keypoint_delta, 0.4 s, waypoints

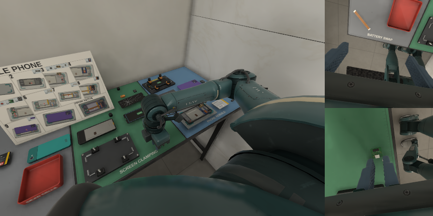R -24 451 245, 0 100 0, 54 0 -84, 17. L -449 209 24, 0 100 0, 85 0 53, 110. Base. Head -32 45. Camera 482, 0 71 71, 100 0 0

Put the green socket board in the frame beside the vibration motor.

R502516504500500500502500501 L500500500 B500500500 E501500
